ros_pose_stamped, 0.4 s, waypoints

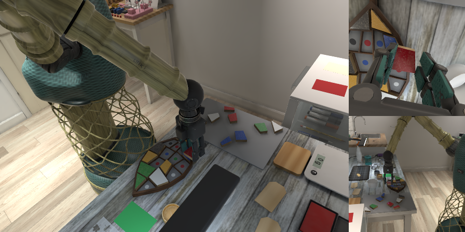R 683 -333 66, 1 1 -100, 89 -46 0, 44. Camera 868 -811 668, -34 68 -65, 93 36 -10
pose: {position: {x: 0.6830, y: -0.3333, z: 0.0661}, orientation: {x: -0.855, y: -0.519, z: -0.004, w: 0.001}}
gripper: {position: 0.0441}

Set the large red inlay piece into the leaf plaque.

pose: {position: {x: 0.6606, y: -0.3727, z: 0.0545}, orientation: {x: -0.880, y: -0.474, z: 0.003, w: 0.000}}
gripper: {position: 0.0377}
